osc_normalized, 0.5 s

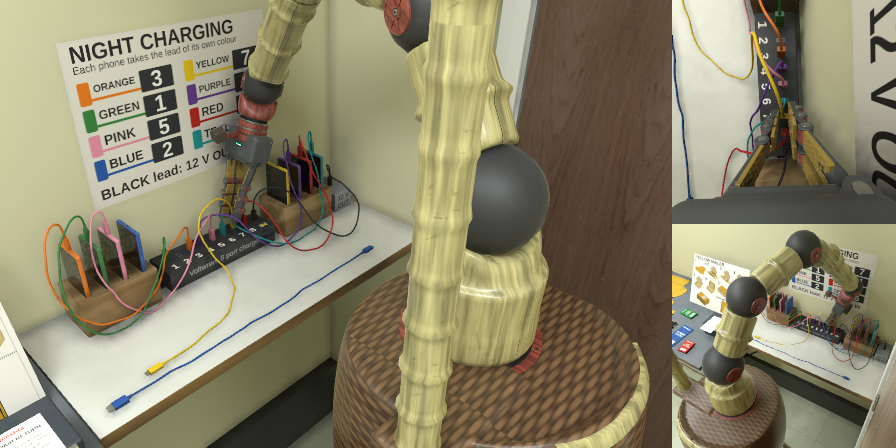R 669 -89 90, 5 33 -94, 100 0 5, 14. Base. Camera -239 533 695, 60 -62 -51, -72 -70 0

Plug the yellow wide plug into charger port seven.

[-0.004, 0.001, -0.032, 0.000, 0.000, 0.000, 0.88, 0.000, 0.000, 0.000]
